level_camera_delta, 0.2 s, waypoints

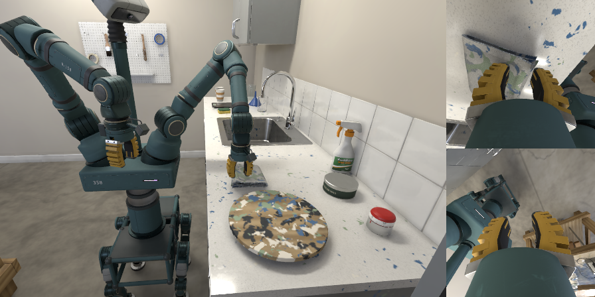R -285 300 588, 0 100 0, -26 0 -97, 38. L 66 431 733, 1 100 0, -97 1 -22, 38. Camera 486, 0 41 91, 100 -1 0

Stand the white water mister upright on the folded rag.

R500500500500500500498 L495474502500507500498
